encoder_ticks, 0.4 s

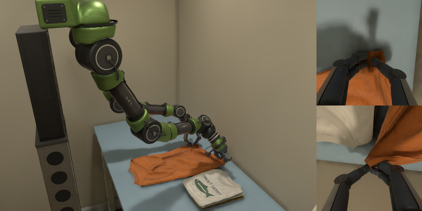R joints -18 22 59 -51 -70 -63, 670 -135 868, 41 1 -91, -20 98 -9, 0, tips 0 -3 141, 12 7 144, -12 8 144. L joints -6 16 63 17 -36 156, 629 147 821, 7 -2 -100, 94 -34 7, 6, tips 0 12 145, 12 -11 146, -12 -11 147. Torso joints 753. Base. Camera -47 -1130 1693, 32 86 -39, 93 -36 -3
1847,2293,2720,1470,1250,1336,0,0,-3,141,12,7,144,-12,8,144,1985,2229,2761,2242,1634,3818,6,0,12,145,12,-11,146,-12,-11,147,753,0,0,2048

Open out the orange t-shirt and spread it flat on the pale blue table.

1831,2291,2750,1509,1200,1398,0,0,13,132,12,-10,136,-12,-7,137,1984,2229,2763,2239,1630,3814,7,0,12,146,12,-11,146,-12,-12,147,753,0,0,2048
